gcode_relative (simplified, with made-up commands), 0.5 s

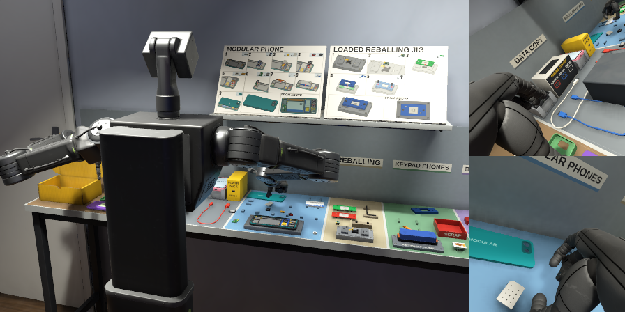R 606 -190 61, 32 19 -93, 86 -48 20, 22, tips 13 15 90, 13 64 91, 6 36 62, -9 34 56, -18 33 50. L 386 422 171, 15 -30 -94, -81 51 -29, 81, tips 13 10 103, 18 -89 104, 3 -89 105, -11 -90 102, -24 -88 86. Base. Camera -995 -499 667, 92 28 -26, 29 -96 0

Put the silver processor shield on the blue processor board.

T1 G91 G1 X-0.8 Y-1.5 Z-8.1 A1.0 B-0.7 C-2.5 S22.5
